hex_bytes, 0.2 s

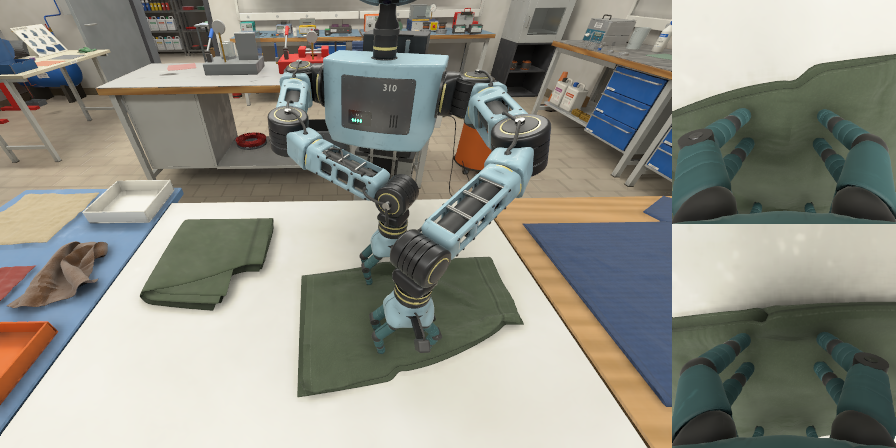R 112 542 487, 0 100 0, 100 0 4, 68, tips 18 -42 131, 19 42 131, -19 42 131, -19 -43 131. L 120 542 320, 0 100 0, -100 0 -5, 69, tips 18 42 131, 19 -42 131, -19 -42 131, -19 42 131. Base. Camera 571, -1 62 78, 100 1 0

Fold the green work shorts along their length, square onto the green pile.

7F880984580080080062E8008008008008008008008008008008008008007F8845800800800624800800800800800800800800800800800800800800800
